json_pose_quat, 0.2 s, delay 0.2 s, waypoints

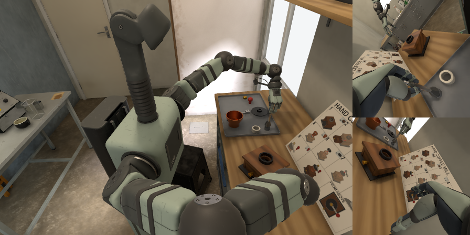R 522 -39 174, 1 0 -100, 56 83 1, 81, tips 13 -10 103, 18 89 104, 3 90 105, -11 90 102. L 489 476 131, -1 0 -100, -23 97 0, 4, tips 12 -29 104, 20 -46 106, 5 -44 105, -8 -35 47. Base. Camera 328 -438 780, -30 74 -61, 95 29 -12
{"right": {"position": [0.522, -0.039, 0.174], "rotation": [0.005, 0.290, 0.957, 0.001], "gripper": 0.081, "thumb": [0.013, -0.010, 0.103], "index": [0.018, 0.089, 0.104], "middle": [0.003, 0.090, 0.105], "ring": [-0.011, 0.090, 0.102]}, "left": {"position": [0.489, 0.476, 0.131], "rotation": [0.003, 0.114, -0.994, 0.000], "gripper": 0.004, "thumb": [0.012, -0.029, 0.104], "index": [0.020, -0.046, 0.106], "middle": [0.005, -0.044, 0.105], "ring": [-0.008, -0.035, 0.047]}, "base": [0.000, 0.000, 0.000]}

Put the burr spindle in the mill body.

{"right": {"position": [0.522, -0.040, 0.174], "rotation": [0.005, 0.291, 0.957, 0.001]}, "left": {"position": [0.488, 0.467, 0.155], "rotation": [0.003, 0.109, -0.994, -0.001], "gripper": 0.000, "thumb": [0.014, -0.042, 0.100], "index": [0.018, -0.037, 0.102], "middle": [0.005, -0.039, 0.102]}}
